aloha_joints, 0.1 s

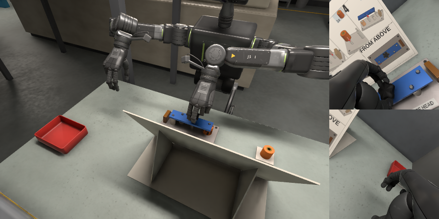R joints 112 64 -78 111 -103 84 -134, 519 -287 994, 0 0 -100, 100 1 0, 62, tips 15 8 124, 24 85 126, 6 85 125, -10 40 66, -21 39 60. L joints 122 25 -99 110 72 -81 88, 508 33 941, 0 -1 -100, -100 -1 0, 29, tips 13 -25 124, 24 -69 125, 6 -68 125, -10 -43 56, -22 -41 51. Torso joints 177. Base. Camera 1004 149 1426, -66 -32 -68, -44 90 1
[2.132, 0.441, -1.726, 1.921, 1.257, -1.408, 1.541, 0.30, 0.013, -0.025, 0.124, 0.024, -0.069, 0.125, 0.006, -0.068, 0.125, -0.010, -0.043, 0.056, -0.022, -0.041, 0.051, 1.959, 1.113, -1.365, 1.936, -1.806, 1.465, -2.332, 0.65, 0.015, 0.008, 0.124, 0.024, 0.085, 0.126, 0.006, 0.085, 0.125, -0.010, 0.040, 0.066, -0.021, 0.039, 0.060, 0.177, 0.000, 0.000, 0.000]

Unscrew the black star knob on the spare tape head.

[2.159, 0.258, -1.755, 1.769, 1.366, -1.701, 1.990, 0.14, 0.019, -0.053, 0.115, 0.022, -0.054, 0.121, 0.006, -0.056, 0.120, -0.010, -0.043, 0.056, -0.021, -0.041, 0.051, 1.962, 1.112, -1.363, 1.935, -1.804, 1.467, -2.334, 0.65, 0.015, 0.008, 0.124, 0.024, 0.085, 0.126, 0.006, 0.085, 0.125, -0.010, 0.040, 0.066, -0.021, 0.039, 0.060, 0.176, 0.000, 0.000, 0.000]
